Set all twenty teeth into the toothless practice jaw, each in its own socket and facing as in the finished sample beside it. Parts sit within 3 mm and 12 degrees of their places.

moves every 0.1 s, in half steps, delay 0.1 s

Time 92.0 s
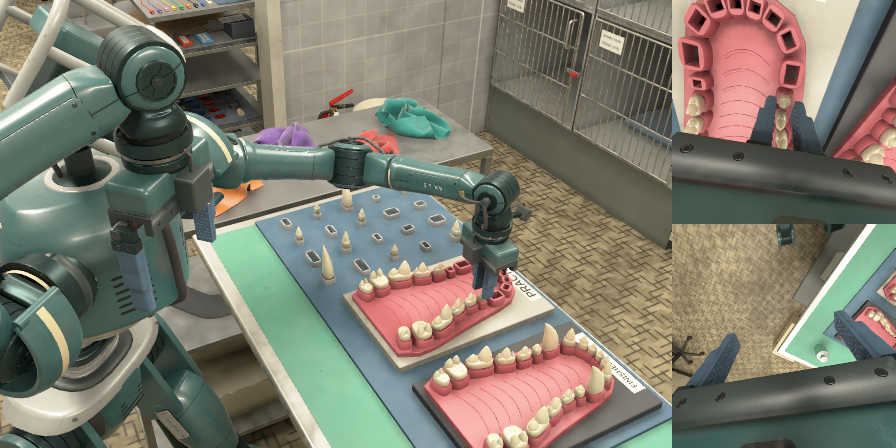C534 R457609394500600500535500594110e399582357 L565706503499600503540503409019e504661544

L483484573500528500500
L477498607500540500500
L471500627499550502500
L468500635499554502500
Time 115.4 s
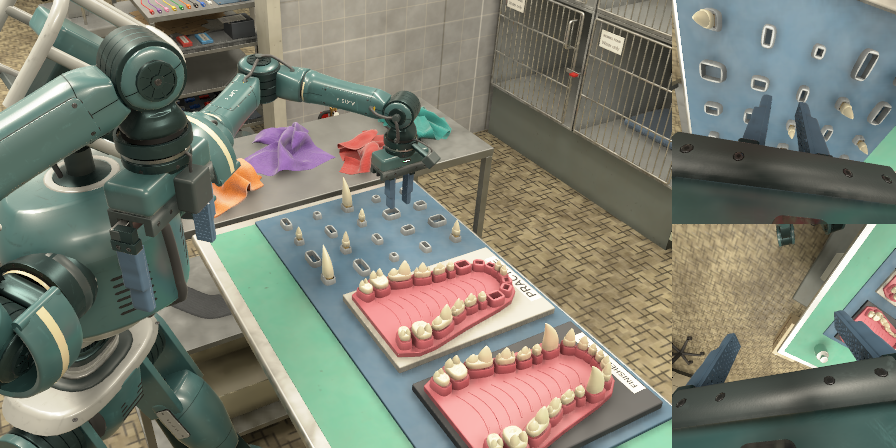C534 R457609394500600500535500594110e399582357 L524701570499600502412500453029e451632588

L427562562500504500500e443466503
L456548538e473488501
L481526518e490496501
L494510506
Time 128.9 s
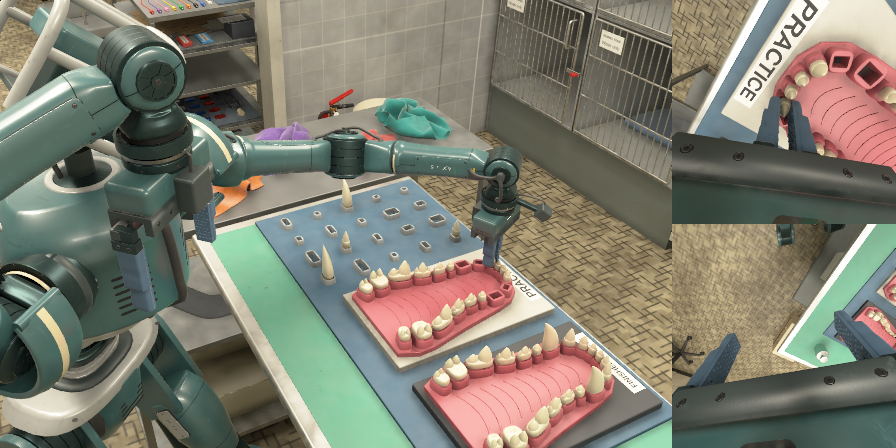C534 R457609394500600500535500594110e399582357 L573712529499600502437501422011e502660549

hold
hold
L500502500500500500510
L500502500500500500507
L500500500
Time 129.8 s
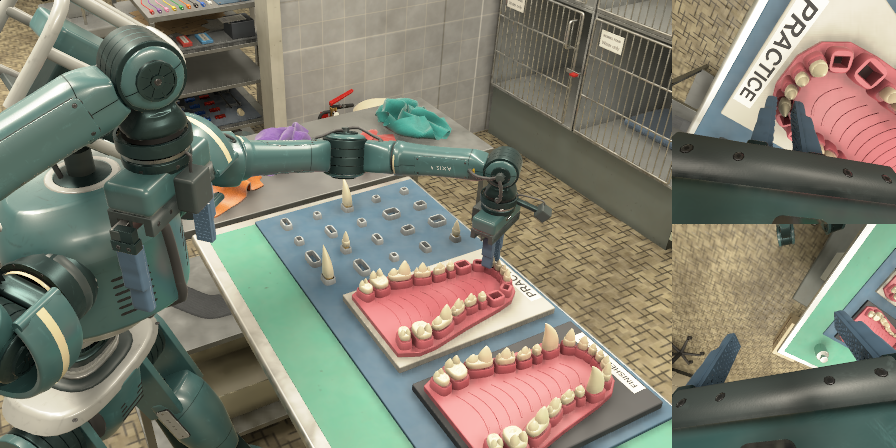C534 R457609394500600500535500594110e399582357 L573711529499600502437501422018e502660549

L498452511500504500500
L491452532500512500500
L480470563499522502500
L471492594499530502500
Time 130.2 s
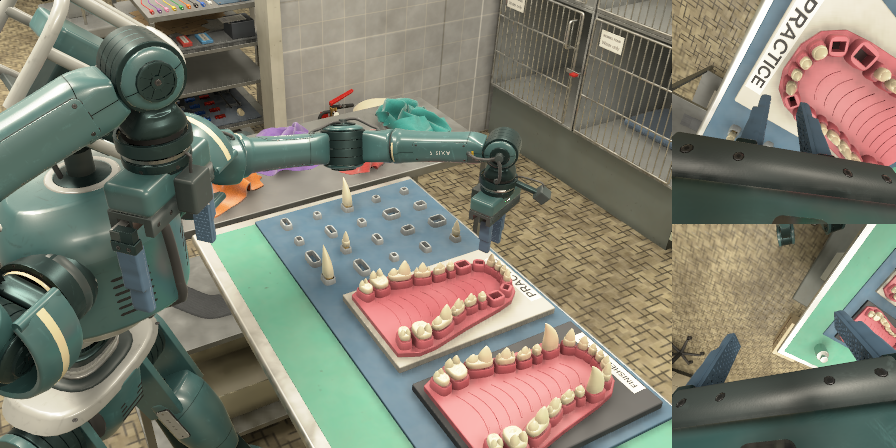C534 R457609394500600500535500594110e399582357 L571703536499600502431501428031e500656554

L465506614500538500500
L464522615500540500500
L467546608500536500500
L475554582500528500500
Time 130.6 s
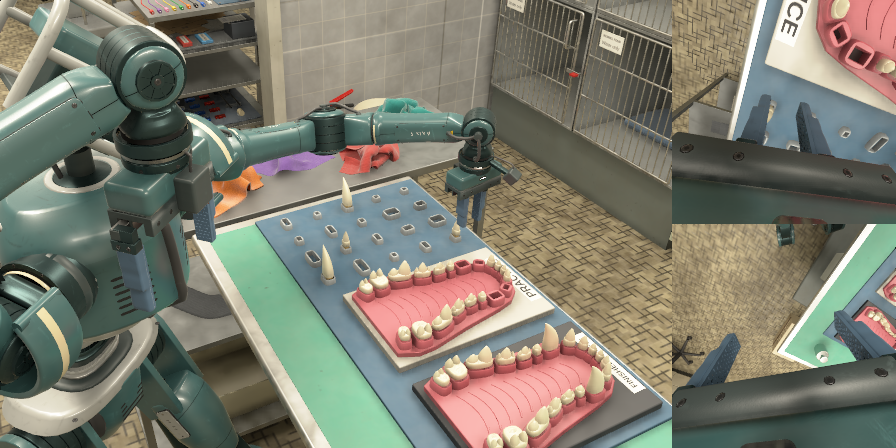C534 R457609394500600500535500594110e399582357 L564707559499600501414500449031e490656566

L486542551502516501500
L493522522502508501500
L498508506
hold
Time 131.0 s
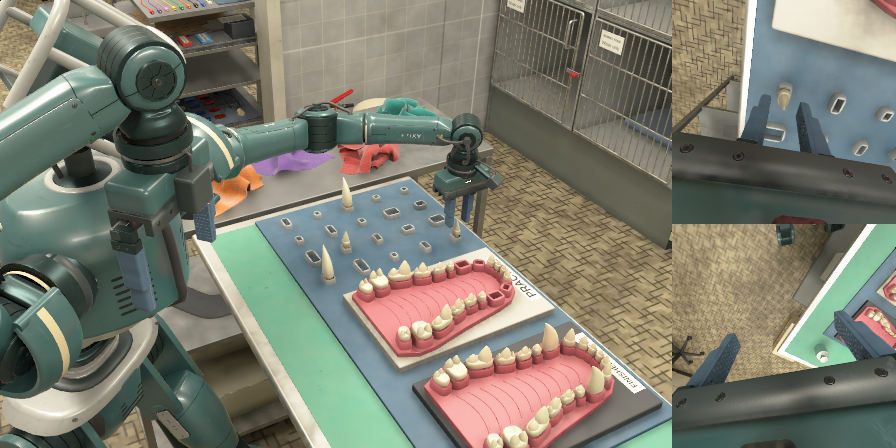C534 R457609394500600500535500594110e399582357 L562713566499600502410499456031e488656568

L500500500
hold
L500506500
L500518500
L500526500
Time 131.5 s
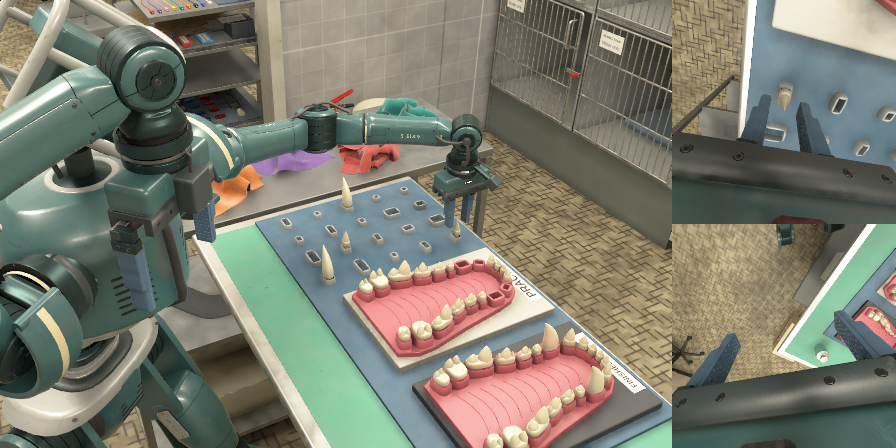C534 R457609394500600500535500594110e399582357 L562715566499600502410500456031e488657568

L500528500498500499500
L501520498
L500510500
L500504500500500500469
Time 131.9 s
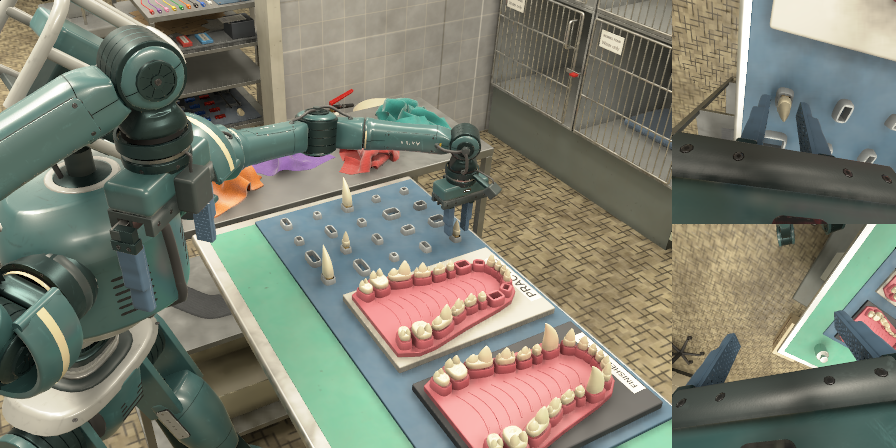C534 R457609394500600500535500594110e399582357 L562719566499600501410500456031e488658568

hold
hold
hold
hold
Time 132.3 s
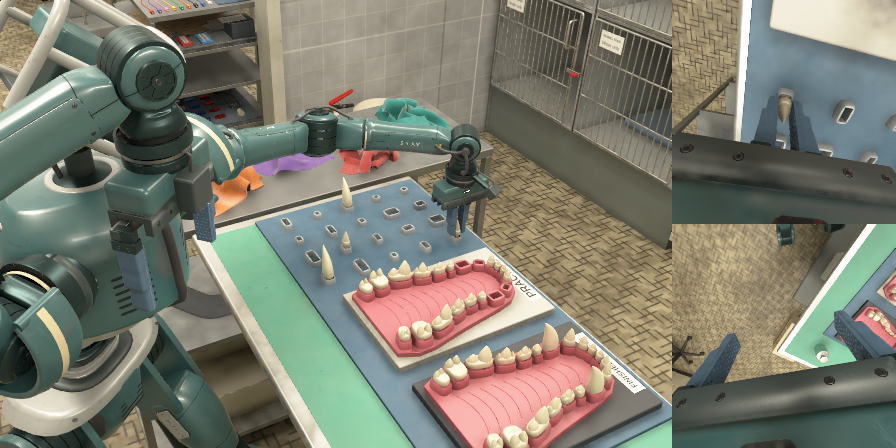C534 R457609394500600500535500594110e399582357 L562719566499600501410500456013e488658568

hold
L500496500
L500488500
L500466500
L501442498500498500500
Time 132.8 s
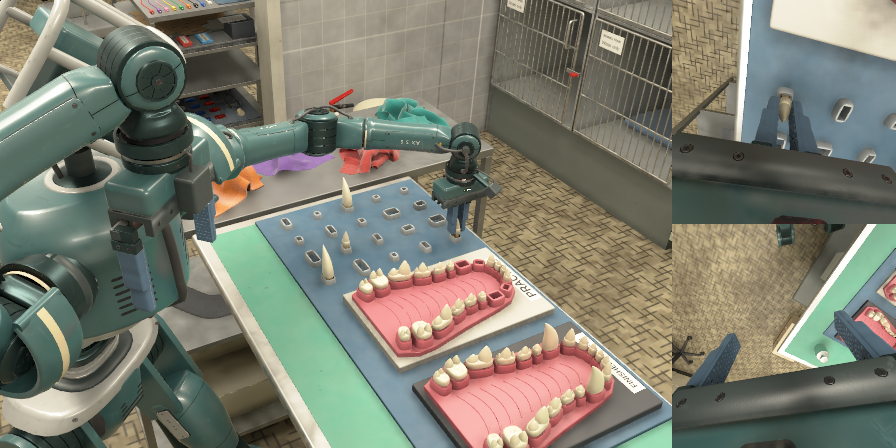C534 R457609394500600500535500594110e399582357 L562716566499600501410500456013e488657568

L502430487500490500500
L504432469500476500500
L509450446500458500500
L516474422499440502500
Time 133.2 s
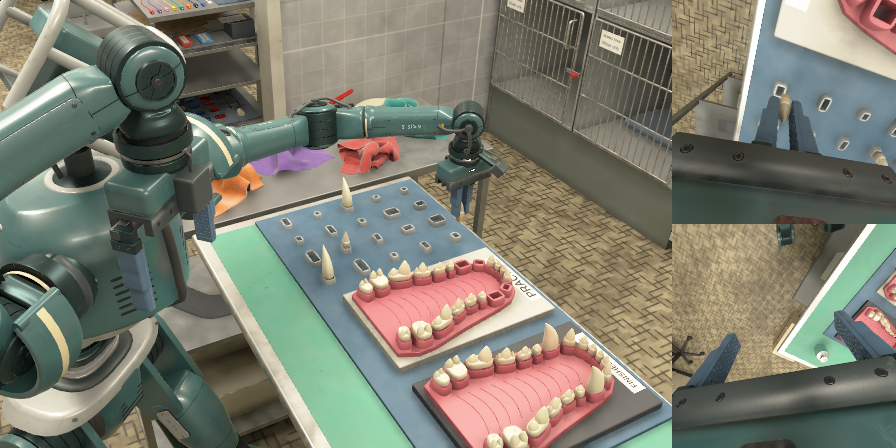C534 R457609394500600500535500594110e399582357 L563703560499600501419500441013e489654568

L517492406499430502500
L516500403500424500500
L516504407500426500500
L514514418500434500500
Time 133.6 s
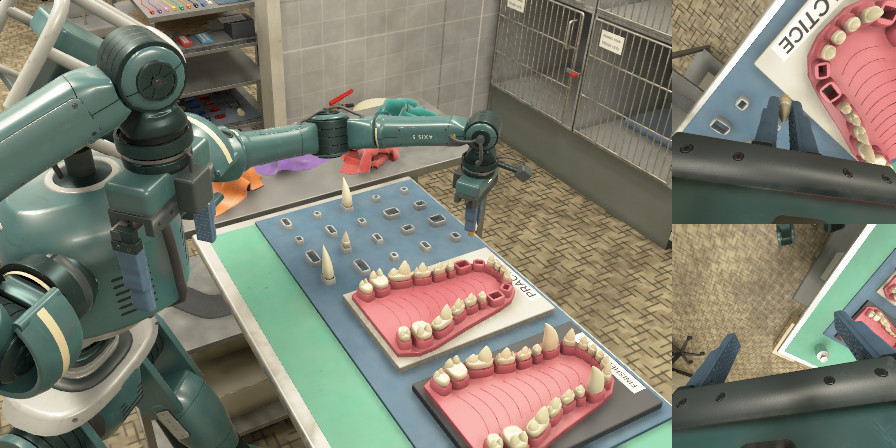C534 R457609394500600500535500594110e399582357 L567702540499600501460501409013e496657560

L510522437500448500500
L507526464500468500500
L503520485500486500500
L501510496500496500500
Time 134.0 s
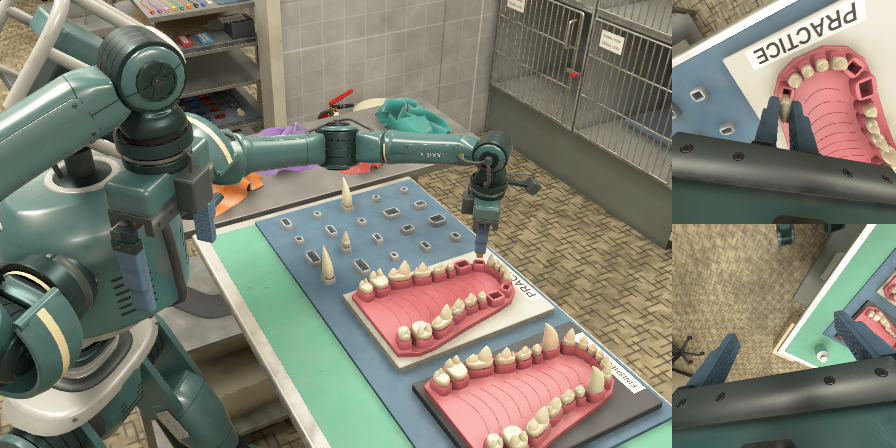C534 R457609394500600500535500594110e399582357 L568707531498600502484501401013e499659555

hold
L500500500
hold
L500502500
L500506500500498500500
L500512500
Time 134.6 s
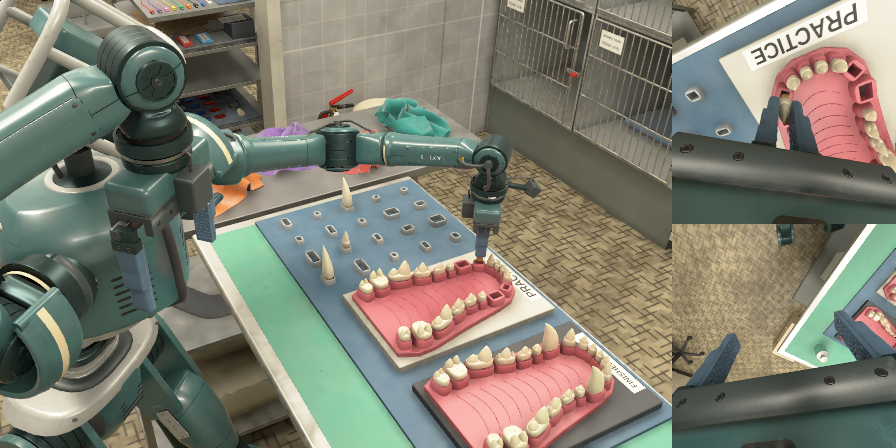C534 R457609394500600500535500594110e399582357 L568707531499600502485501401013e499660555

L500518500
L500522500
L500522500
L500516500
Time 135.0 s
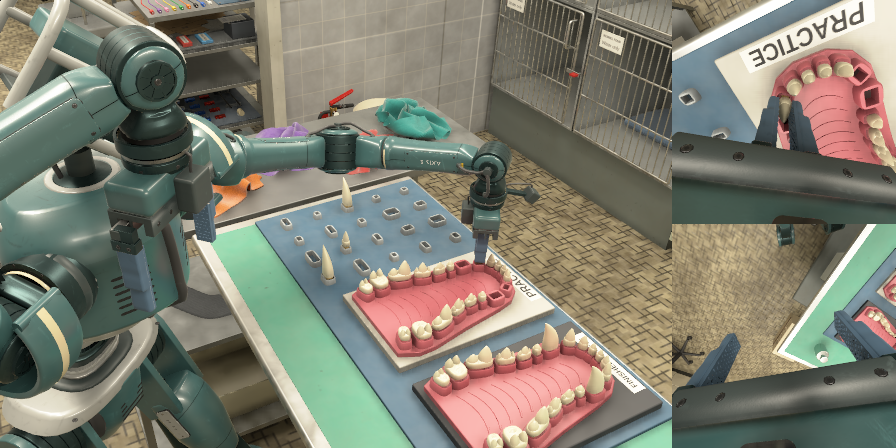C534 R457609394500600500535500594110e399582357 L568712531498600502486501401013e498661554

hold
hold
hold
L500502500500500500510
L500502500500500500507
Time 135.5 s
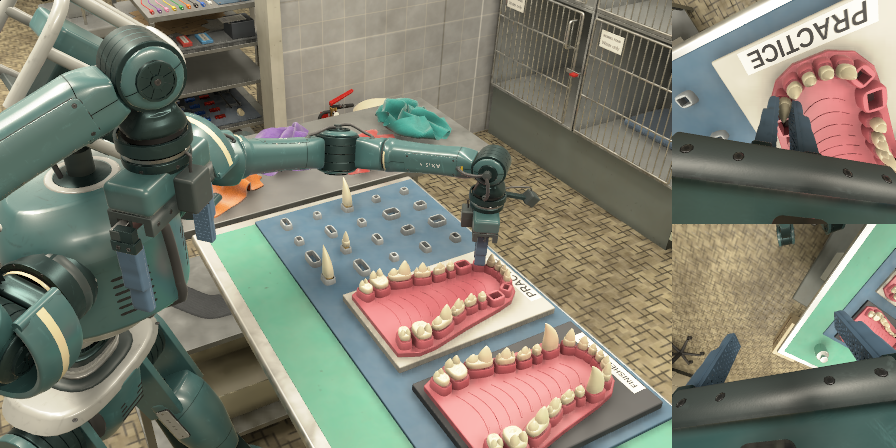C534 R457609394500600500535500594110e399582357 L568712531499600502485501401015e498661554

hold
hold
L500492500
L500482500
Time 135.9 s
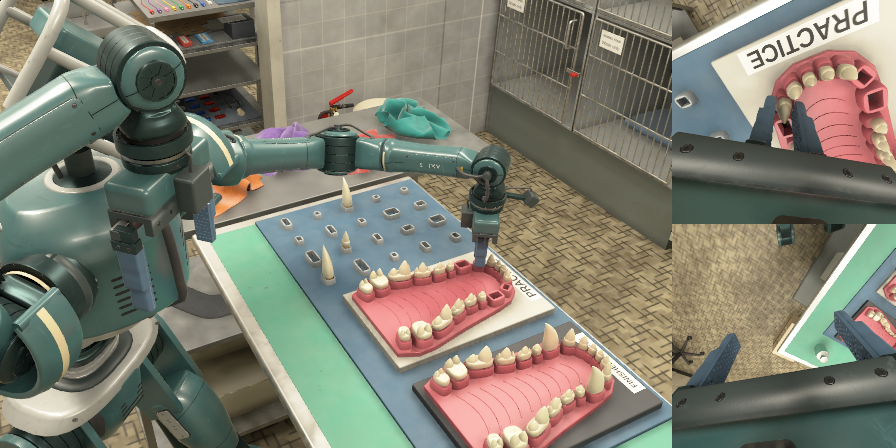C534 R457609394500600500535500594110e399582357 L568712531499600502485502401020e498661554

L494466501500502500511
L488450504500506500500
L464452514500516500500
L430472526500530500500
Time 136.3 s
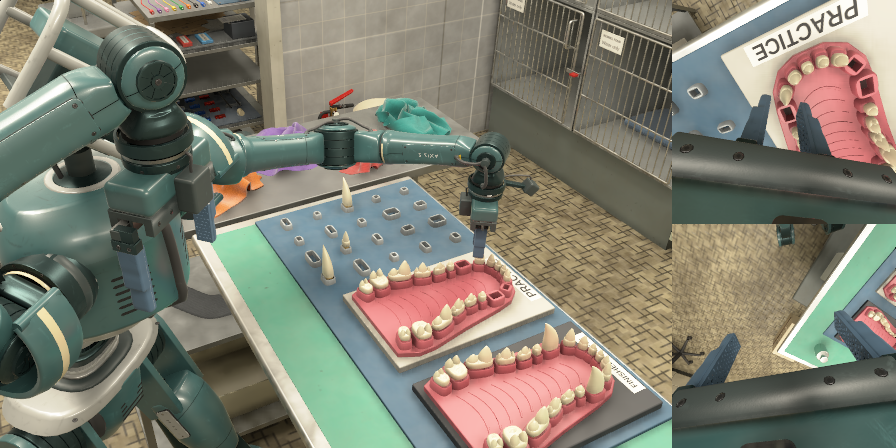C534 R457609394500600500535500594110e399582357 L565703532499600502480502402031e496658558

L400492539499540502500
L381500546499548502500
L371500549499554502500
L369500550499556502500
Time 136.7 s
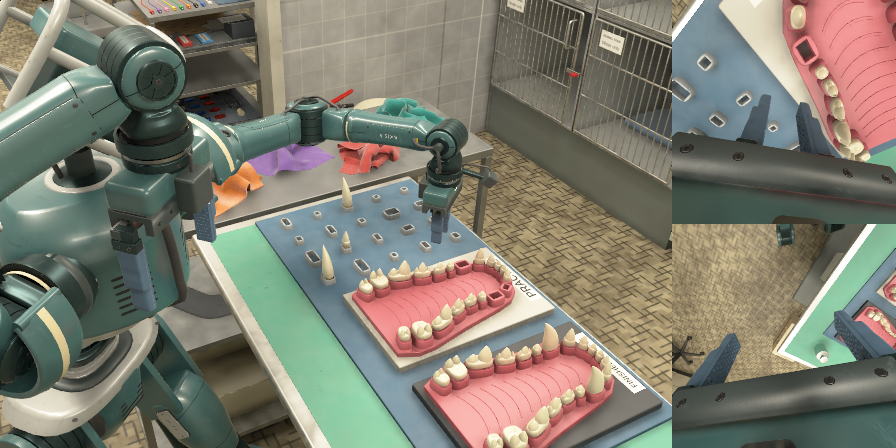C534 R457609394500600500535500594110e399582357 L542702541499600502449501414031e477651578

L369502550499554502500
L369506550499554502500
L375522547499552502500
L385544543499546502500e406418507
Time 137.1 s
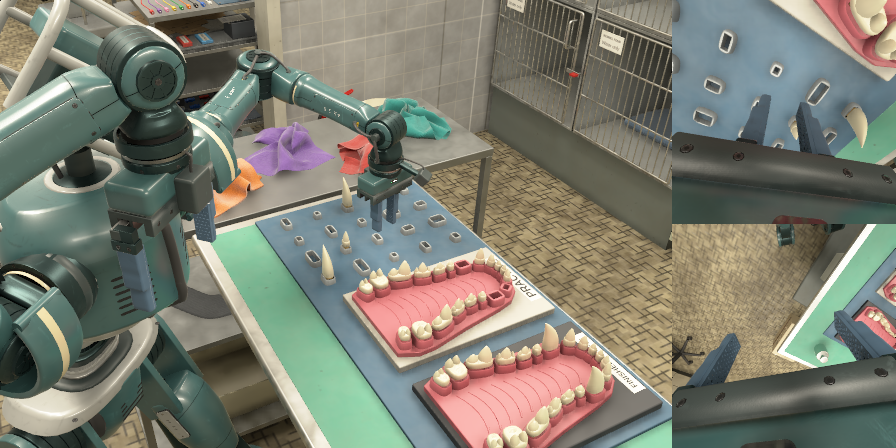C534 R457609394500600500535500594110e399582357 L515704551500600502420501440031e453629587

L410552534499536502500
L448542521500522500500
L475528509500510500500
hold
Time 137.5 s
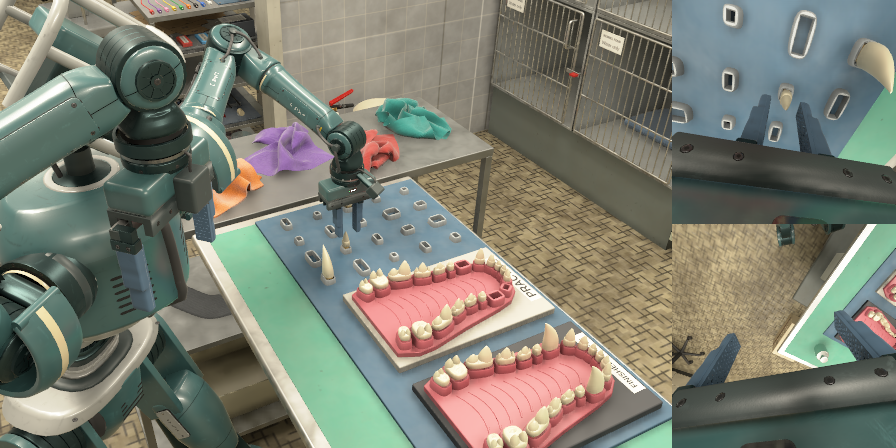C534 R457609394500600500535500594110e399582357 L502712556500600502411500455031e444622587

hold
hold
L502512501501500503500
L502522501
L502528501
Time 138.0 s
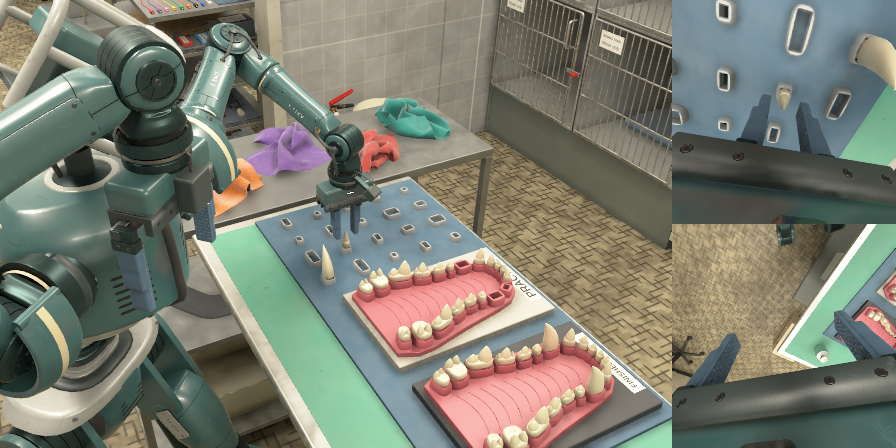C534 R457609394500600500535500594110e399582357 L502714557499600502410499456031e446623587

L500524500500502500500
L500516500
L500508500500500500469
hold
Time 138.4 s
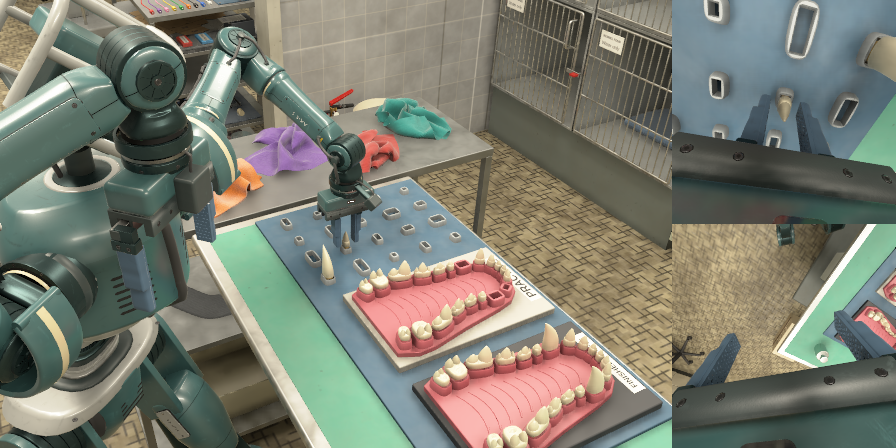C534 R457609394500600500535500594110e399582357 L502718557498600502410499456031e447624587

hold
hold
hold
hold
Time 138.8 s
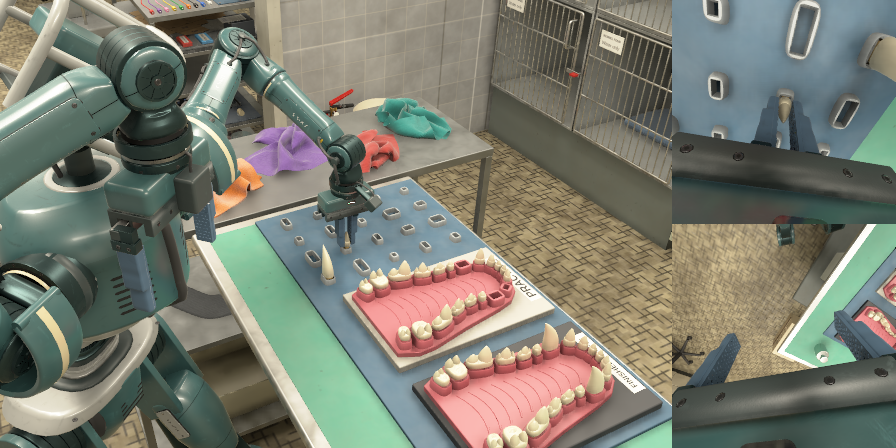C534 R457609394500600500535500594110e399582357 L502719557498600502410499456013e447624587

L500498500
L500488500
L500474500
L503448499500498500500
L509426494500492500500
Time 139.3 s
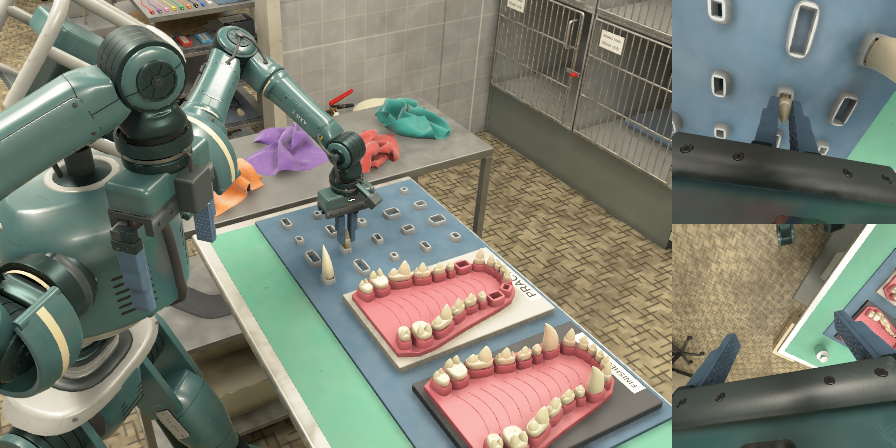C534 R457609394500600500535500594110e399582357 L502715557498600502410499456013e445622587

L529428481500476500500
L554446466500456500500
L580472452500436500500
L595492443500422500500
